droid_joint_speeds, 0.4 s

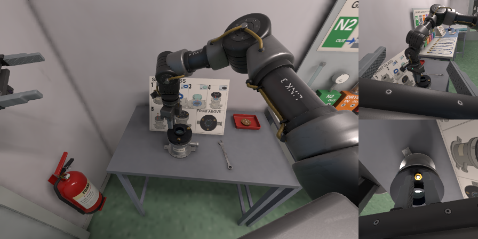R joints 108 11 -127 80 -60 23 -72, 602 -160 152, 0 0 -100, 77 -63 0, 18. L joints 64 41 -23 93 -63 41 -131, 554 181 476, 0 -100 4, -94 -1 -34, 110. Torso joints 759. Base. Camera 128 -28 640, 69 -25 -68, -34 -94 0

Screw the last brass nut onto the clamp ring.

[-0.07, 0.01, 0.01, -0.01, 0.01, -0.07, -0.08, 0.83, 0.00, 0.00, 0.01, 0.01, 0.00, 0.00, 0.00, 0.00, 0.000, 0.000, 0.000, 0.000]
